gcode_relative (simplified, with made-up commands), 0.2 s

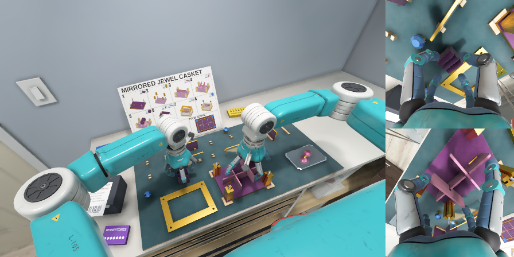R 376 -65 82, 0 0 -100, 100 -1 0, 87, tips 0 -52 123, 80 0 120, 0 49 123, -83 0 119. L 459 155 64, 1 0 -100, -8 -100 0, 54, tips 0 34 123, 34 0 123, 0 -34 124, -34 0 123. Base. Camera 93 191 611, 71 -19 -68, -33 -94 -9

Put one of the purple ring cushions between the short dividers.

T1 G91 G1 X-0.2 Y0.4 Z-1.7 A0.0 B0.0 C0.0 S72.1
T2 G91 G1 X-0.4 Y-0.6 Z-1.6 A0.0 B0.0 C0.0 S54.5
